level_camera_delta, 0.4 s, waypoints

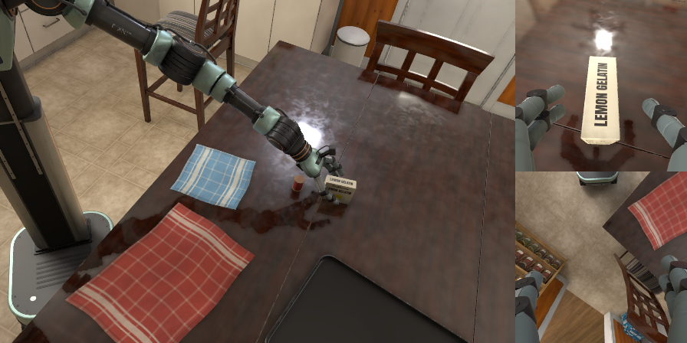R -427 425 233, 0 100 0, 94 0 34, 126, tips 0 -75 146, 12 74 147, -12 74 147. L 318 845 717, 75 64 -16, -20 0 -98, 86, tips 0 56 146, 12 -48 147, -12 -48 147. Camera 1812, 8 75 66, 99 -11 0

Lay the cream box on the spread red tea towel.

R500499501500500500500 L500500501500500500471t500487500i500518500m500518500
